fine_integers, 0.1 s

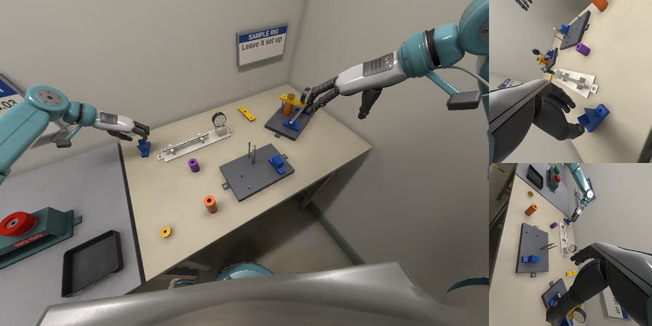R 458 -260 1063, 29 -11 -95, 34 94 0, 96, tips 15 -12 123, 21 106 124, 4 106 125. L 615 340 877, 34 3 -94, -9 100 0, 36, tips 15 -21 124, 21 -72 125, 4 -72 125. Base. Head -6 55. Camera 157 -8 1309, 57 -6 -82, -10 -99 0
45822,-25996,106281,4938,27857,-766,9600,1502,-1201,12308,2122,10563,12425,404,10632,12533,61456,33961,87698,-1224,27932,257,3590,1516,-2135,12449,2062,-7208,12529,372,-7243,12517,0,0,0,-1048,9554

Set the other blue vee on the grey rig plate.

45807,-26007,106284,4936,27857,-767,9600,1500,-1198,12309,2123,10560,12426,403,10630,12534,61557,34090,87478,-1235,27923,311,3563,1446,-2111,12452,2058,-7136,12529,381,-7164,12516,2,-28,2,-1047,9554
